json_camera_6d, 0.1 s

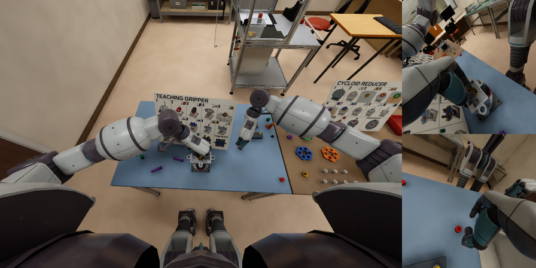R 231 45 748, 0 50 86, -54 73 -42, 17, tips 25 32 133, 26 85 135, 8 54 93. L -1 109 668, 7 50 86, -95 -22 20, 1, tips 22 -43 153, 24 -73 155, 9 -56 79. Base. Head 0 60. Camera 748, 0 -50 -87
{"right": {"position": [0.231, 0.045, 0.748], "rotation": [0.844, 0.461, -0.273, -0.536, 0.731, -0.423], "gripper": 0.017, "thumb": [0.025, 0.032, 0.133], "index": [0.026, 0.085, 0.135], "middle": [0.008, 0.054, 0.093]}, "left": {"position": [-0.001, 0.109, 0.668], "rotation": [-0.291, 0.839, -0.460, -0.954, -0.220, 0.202], "gripper": 0.001, "thumb": [0.022, -0.043, 0.153], "index": [0.024, -0.073, 0.155], "middle": [0.009, -0.056, 0.079]}, "base": [0.000, 0.000, 0.000], "head": [-0.001, 1.051]}

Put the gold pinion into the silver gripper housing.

{"right": {"position": [0.230, 0.050, 0.759], "rotation": [0.842, 0.498, -0.205, -0.535, 0.730, -0.424], "gripper": 0.017, "thumb": [0.025, 0.032, 0.133], "index": [0.026, 0.085, 0.136], "middle": [0.009, 0.054, 0.093]}, "left": {"position": [-0.001, 0.109, 0.667], "rotation": [-0.291, 0.839, -0.460, -0.954, -0.220, 0.201], "gripper": 0.001, "thumb": [0.022, -0.043, 0.153], "index": [0.024, -0.074, 0.154], "middle": [0.009, -0.056, 0.080]}, "base": [0.000, 0.000, 0.000], "head": [-0.001, 1.051]}
